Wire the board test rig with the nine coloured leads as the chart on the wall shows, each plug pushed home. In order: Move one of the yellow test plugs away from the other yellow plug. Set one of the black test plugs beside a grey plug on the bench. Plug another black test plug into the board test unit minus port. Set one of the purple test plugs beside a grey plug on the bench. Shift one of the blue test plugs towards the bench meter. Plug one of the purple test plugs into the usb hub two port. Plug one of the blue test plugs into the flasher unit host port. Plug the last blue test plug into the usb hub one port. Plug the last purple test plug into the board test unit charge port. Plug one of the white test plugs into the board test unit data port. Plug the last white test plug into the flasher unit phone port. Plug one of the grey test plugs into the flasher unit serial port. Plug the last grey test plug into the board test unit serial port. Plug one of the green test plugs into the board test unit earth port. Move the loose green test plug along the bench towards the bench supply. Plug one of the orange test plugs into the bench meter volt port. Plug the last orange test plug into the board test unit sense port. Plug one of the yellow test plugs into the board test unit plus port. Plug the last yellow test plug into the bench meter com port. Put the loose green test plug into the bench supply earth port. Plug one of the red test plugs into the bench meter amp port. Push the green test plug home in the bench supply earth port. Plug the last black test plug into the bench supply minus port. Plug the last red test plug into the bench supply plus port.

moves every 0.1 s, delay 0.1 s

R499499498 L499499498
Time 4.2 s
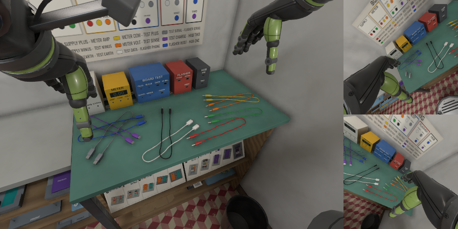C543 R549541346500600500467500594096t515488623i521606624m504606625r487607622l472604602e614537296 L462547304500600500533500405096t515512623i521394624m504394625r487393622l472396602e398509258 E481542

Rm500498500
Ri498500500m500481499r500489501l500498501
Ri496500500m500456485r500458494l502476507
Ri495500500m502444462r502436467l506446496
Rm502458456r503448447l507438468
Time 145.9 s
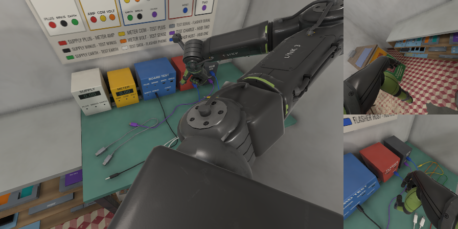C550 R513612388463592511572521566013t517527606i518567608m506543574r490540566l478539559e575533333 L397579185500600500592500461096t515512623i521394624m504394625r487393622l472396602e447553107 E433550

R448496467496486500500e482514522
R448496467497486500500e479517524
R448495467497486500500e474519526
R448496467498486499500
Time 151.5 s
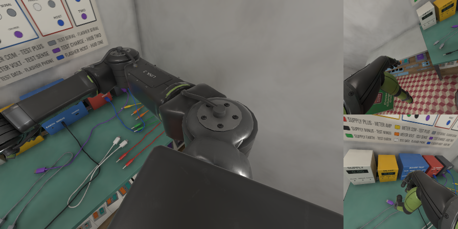C550 R390602305458590487471500596013t517527606i518567608m506543574r490540566l478539559e469562345 L397579185500600500592500461096t515512623i521394624m504394625r487393622l472396602e448553108 E433550

E535500
E568500
E596500
E611500
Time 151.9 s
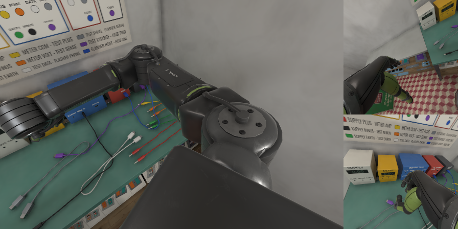C550 R405602324457590495488500599013t517527606i518567608m506543574r490540566l478539559e490562348 L391579204500600500584500446096t515512623i521394624m504394625r487393622l472396602e426553119 E444550

E606500
E583500
hold
hold
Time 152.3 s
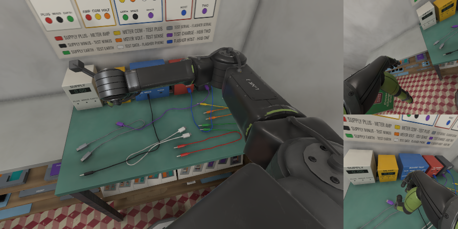C550 R453602355459590513531500595013t517527606i518567608m506543574r490540566l478539559e540562342 L390579252500600500553500415096t515512623i521394624m504394625r487393622l472396602e387553160 E468549

hold
hold
hold
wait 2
R502513500
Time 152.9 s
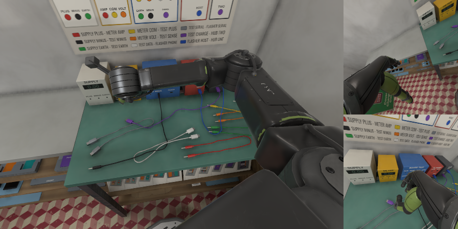C550 R459602357459590515535500594013t517527606i518567608m506543574r490540566l478539559e545562340 L391579257500600500550500413096t515512623i521394624m504394625r487393622l472396602e384553165 E471549

R502528500
R502541500
R501549500
R501552500
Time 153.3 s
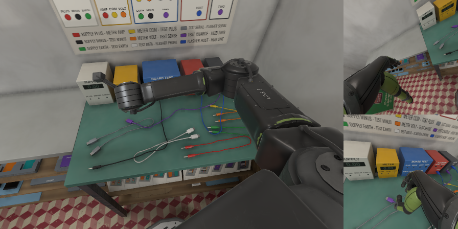C550 R459617358459590515535500594013t517527606i518567608m506543574r490540566l478539559e546568339 L391579257500600500550500413096t515512623i521394624m504394625r487393622l472396602e384553165 E471549

R502548500
R502534500
R502519499
R502508499
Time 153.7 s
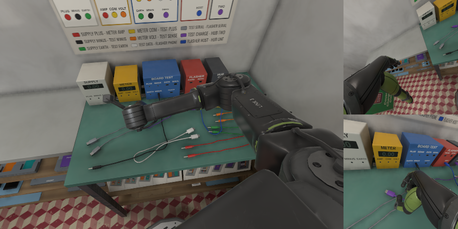C550 R459635358459590515535500594013t517527606i518567608m506543574r490540566l478539559e545577337 L391579257500600500550500413096t515512623i521394624m504394625r487393622l472396602e384553165 E471549

hold
R501499500
hold
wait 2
R495505501500502500500
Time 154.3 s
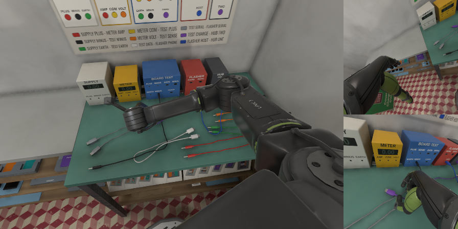C550 R459636358459590515535500594013t517527606i518567608m506543574r490540566l478539559e545578336 L391579257500600500550500413096t515512623i521394624m504394625r487393622l472396602e384553165 E471549

R489511503500504500500
R488514503500504500500
R490514503500503500500e484504497
R495512502e488499499
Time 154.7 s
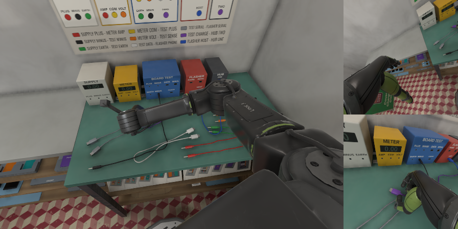C550 R454642359460590517540500592013t517527606i518567608m506543574r490540566l478539559e539581335 L391579257500600500550500413096t515512623i521394624m504394625r487393622l472396602e384553165 E471549

R499508501501501501500e493498500
R500506500
R501505500500500500500
R501505501
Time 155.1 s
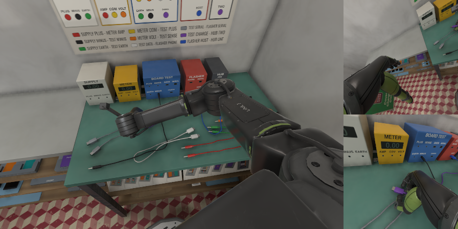C550 R453645360459590518541500591013t517527605i518567608m506543574r490540566l478539559e535580335 L391578257500600500550500413096t515512623i521394624m504394625r487393622l472396602e383553166 E471550

R501505501
Rt500499502
hold
Rt500503502i500495500
R501504501t500499502
Ri500495500
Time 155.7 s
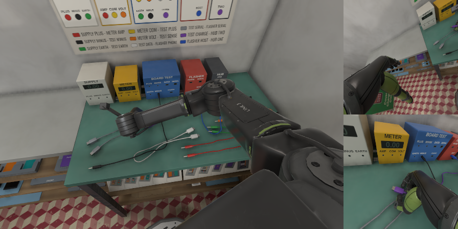C550 R453645360459590518540500592012t518528605i518566608m506543574r490540566l478539559e535581335 L391578258500600500550500413096t515512623i521394624m504394625r487393622l472396602e383553166 E471549

Ri501495500
Rt500499501i501495500
Ri501495500
Ri500495500
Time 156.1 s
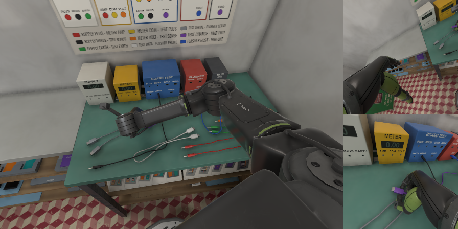C550 R453645360459590518540500592009t518528605i518560608m506543574r490540566l478539559e535581335 L391578258500600500550500413096t515512623i521394624m504394625r487393622l472396602e383553166 E471549

Ri500495500
Ri500499500
Rt501508499i502493495m500500499r500500499l501500499
Rt501516495i503486490m500500497r500500497l501501497
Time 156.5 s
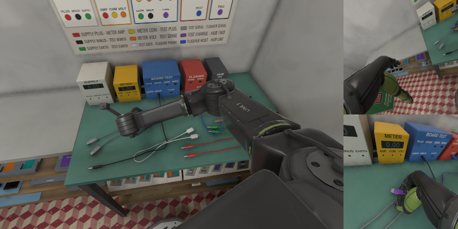C550 R453645360459590518540500592007t517527605i519556608m506543574r490540566l478539559e535581335 L391578258500600500550500413096t515512623i521394624m504394625r487393622l472396602e383553166 E471549

Rt502521492i504481486
Rt502520491i504479485m500500497r500500497
R502501503t502520490i505477484m500500497r500500497l500500498
R502496503t502520489m500500497l500500498
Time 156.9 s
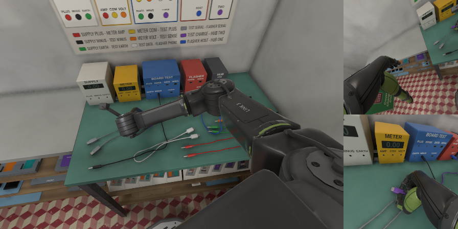C550 R452645360459590518540500592004t518532606i519557609m506543571r490540563l479540556e535581336 L391578258500600500550500413096t515512623i521394624m504394625r487393622l472396602e383553167 E471550

R502485502t502521487i505476482m500500497r500500497l500501498
R501474500t502520488i505477483m500500497r500500497l501501498
R501473499t501516491i504481487m500500497l500501498
R501479498t501511494i503484491m500500497r500501497l500501498
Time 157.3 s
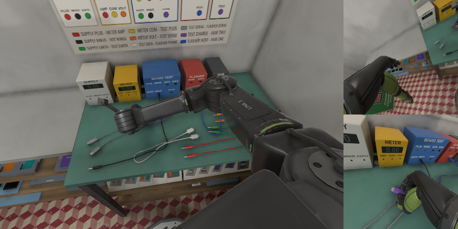C550 R453639359460590518541500591003t518532607i518557610m507543567r490540560l479541554e536577335 L391578257500600500550500413096t515512623i521394624m504394625r487393622l472396602e384553165 E471549

R501489499t501510494i503485491m500500497l500500498
Rr500501498l500501498
Rm500501498r500501499
hold
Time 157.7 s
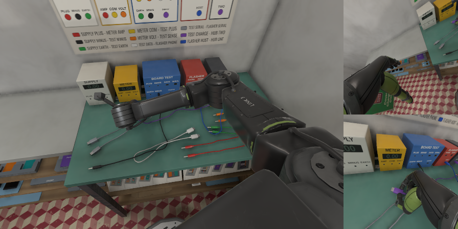C550 R453633360460590518540500591003t518532608i518557611m507543564r490541557l478541551e537575337 L391578257500600500550500413096t515512623i521394624m504394625r487393622l472396602e384553166 E471550

hold
Rm500501500r499502499
R507498502499503500500
R517497506498509501500
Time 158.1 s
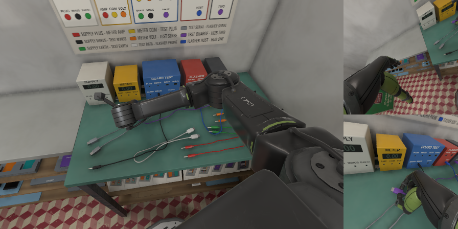C550 R453634360460590518541500591004t518532608i518557611m507545563r490543556l478542551e537575337 L391578257500600500550500413096t515512623i521394624m504394625r487393622l472396602e384553165 E471549

R527497511496515501500
R535496514495519501500
R539495516495522502500
R540495517495523502500
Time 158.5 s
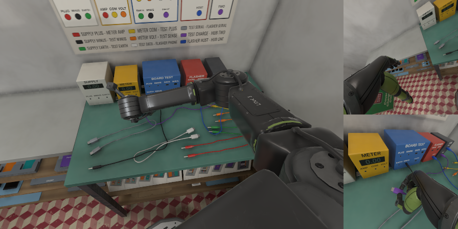C550 R466632365464591522562506578004t518532608i518557611m507545563r490543556l478542551e542575337 L391578257500600500550500413096t515512623i521394624m504394625r487393622l472396602e384553165 E471549

R541496517496523502500
R541496517499523502500e516494501
R540495517501524501500e513490502
R540495517502524500500e510490502
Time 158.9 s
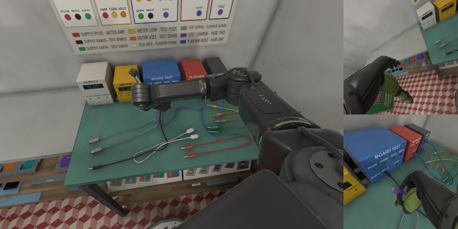C550 R483631374470590530585511551004t518532608i518557611m507545563r490543556l478542551e550574338 L391579257500600500550500413096t515512623i521394624m504394625r487393622l472396602e384553165 E471549

R539498517503523500500e509490502
R537500519503522500500e507493501
R529506519503517500500
R515514517501509499500
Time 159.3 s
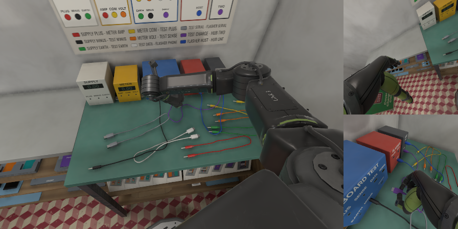C550 R500631383482589542597510520004t518532608i518557611m507545563r490543556l478542551e554570338 L391579257500600500550500413096t515512623i521394624m504394625r487393622l472396602e384553165 E471550

R505517513500504499500
R501513509t501511493i504484489
R500506505t500510494i503485490
R500502501
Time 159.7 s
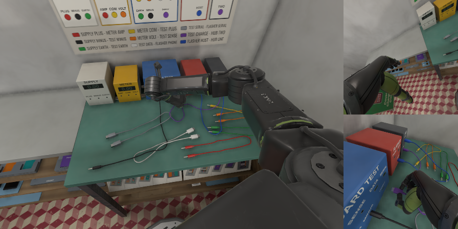C550 R502637388486589544599509514004t518532608i518557611m507545563r490543556l478542551e552572338 L391579257500600500550500413096t515512623i521394624m504394625r487393622l472396602e384553165 E471549

hold
hold
hold
hold
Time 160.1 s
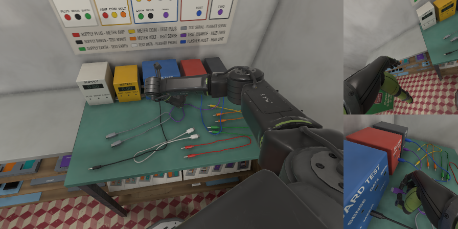C550 R502638388485589544599509514004t518532607i520557611m507545563r490543556l478542551e552573338 L391579257500600500550500413096t515512623i521394624m504394625r487393622l472396602e384553165 E471550

hold
hold
hold
hold
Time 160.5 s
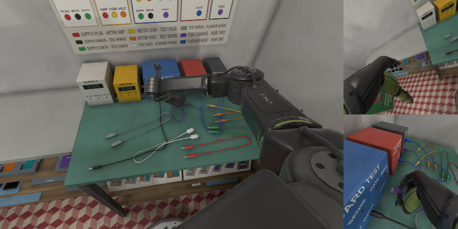C550 R502638388485589544599509514004t518532607i520557611m507545563r490543556l478542551e552573338 L391579257500600500550500413096t515512623i521394624m504394625r487393622l472396602e384553165 E471549

hold
hold
hold
R500498502498501501500
R498497504495503502500
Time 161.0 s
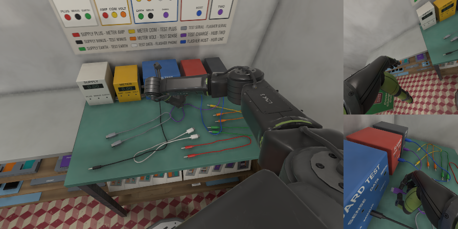C550 R502638388485589543599509514004t518532607i520557611m507545563r490543556l478542551e552573338 L391579257500600500550500413096t515512623i521394624m504394625r487393622l472396602e384553165 E471549

R497497504494504503500
R498497504494504502500
R499498505
R500499505t501509495
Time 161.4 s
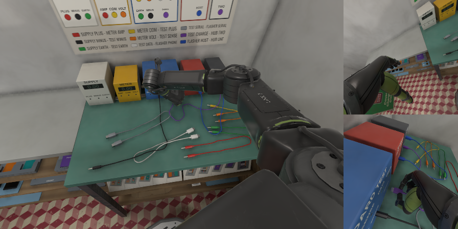C550 R500637390485592537599513508004t518532607i520557611m507545563r490543556l478542551e549572338 L391579257500600500550500413096t515512623i521394624m504394625r487393622l472396602e384553165 E471550

R501499503
hold
R501499500500500501500
hold
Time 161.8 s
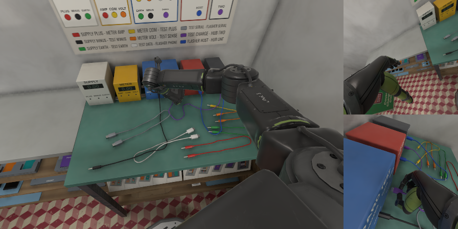C550 R500637392485592536599513508004t518532607i520557611m507545563r490543556l478542551e548572338 L391579257500600500550500413096t515512623i521394624m504394625r487393622l472396602e384553165 E471549

hold
R501499500500499500500
R500499501499497499500
R500498504
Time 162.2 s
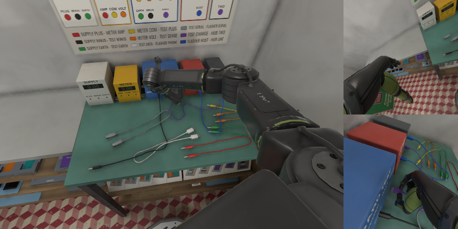C550 R500637392484592536599514509004t518532607i520557611m507545563r490543556l478542551e548572338 L391579257500600500550500413096t515512623i521394624m504394625r487393622l472396602e384553165 E471549

R500499506
R499499506
R499499504
Rt502512493i502483488
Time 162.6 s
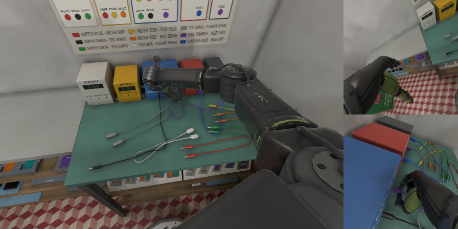C550 R499637394484592535599513510004t518532607i520557611m507545563r490543556l478542551e546572338 L391579257500600500550500413096t515512623i521394624m504394625r487393622l472396602e384553165 E471549

R500499503t502514492i502481486
Rt503516491i504479485
Rt503518489i505477483
Rt503520487i505476481
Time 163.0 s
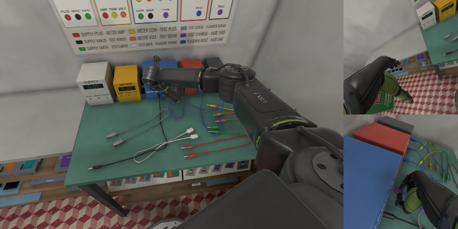C550 R499637395484592535599513510004t518532607i518557611m507545563r490543556l478542551e545572339 L391579257500600500550500413096t515512623i521394624m504394625r487393622l472396602e383553166 E471550

Rt503521486i506475480
Rt503521487
hold
R501499501500499500500
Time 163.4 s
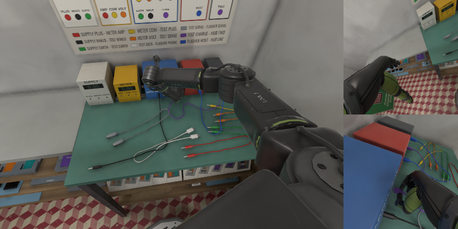C550 R499637395484592535599513510004t518532607i518557611m507545563r490543556l478542551e545572339 L391579257500600500550500413096t515512623i521394624m504394625r487393622l472396602e383553166 E471549

R502498502499497499500
R502498502499495499500
R501498504
R499498506500499500500
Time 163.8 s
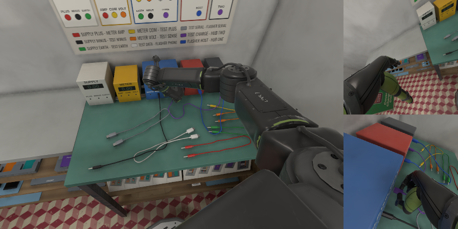C550 R499637395484593533598512515004t518532607i518557611m507545563r490543556l478542551e546571339 L391579257500600500550500413096t515512623i521394624m504394625r487393622l472396602e383553166 E471549

R498497507
R497497508
R497497510
R497498510
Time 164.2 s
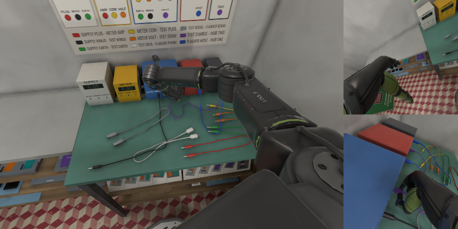C550 R499637396485593533598511514004t516533607i518558611m507545563r490543556l478542551e544571339 L391578258500600500550500413096t515512623i521394624m504394625r487393622l472396602e383553166 E471550

hold
R498498506
hold
R498499506
hold
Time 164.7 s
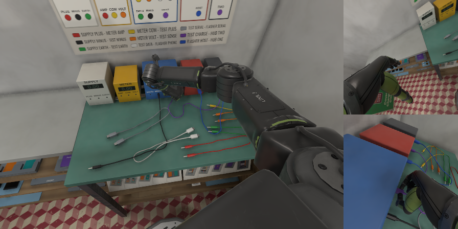C550 R499637397485593533598511514004t516533607i518558611m507545563r490543556l478542551e543571339 L391579258500600500550500413096t515512623i521394624m504394625r487393622l472396602e383553166 E471550

R498499506
R498498506
R499498505
R501498502
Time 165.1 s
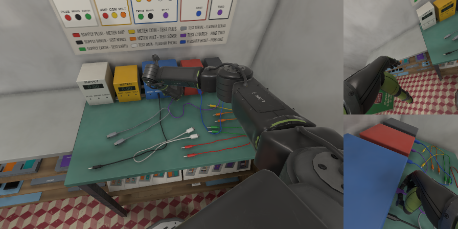C550 R499637397485593533598511514003t516533607i518558611m507545563r490543556l478542551e543571339 L391579258500600500550500413096t515512623i521394624m504394625r487393622l472396602e383553166 E471549

R502499500
R502499499
hold
R501499501
